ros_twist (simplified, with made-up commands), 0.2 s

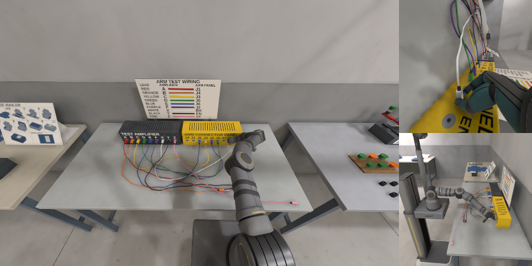R 667 -33 57, 65 8 -76, -13 99 0, 3, tips 17 29 103, 14 50 106, 5 38 53. Base. Camera 22 161 760, 71 2 -70, 3 -100 0

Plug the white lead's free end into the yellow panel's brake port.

twist: {linear: {x: -0.074, y: 0.002, z: 0.068}, angular: {x: 0.00, y: -0.04, z: -0.11}}
gripper: {position: 0.005}
thumb: {thumb_x: 0.001, thumb_y: -0.013, thumb_z: 0.001}
index: {index_x: -0.001, index_y: 0.012, index_z: 0.002}
middle: {middle_x: 0.000, middle_y: 0.000, middle_z: 0.000}
cmd_vel: {linear: {x: 0.000, y: 0.000}, angular: {z: 0.00}}
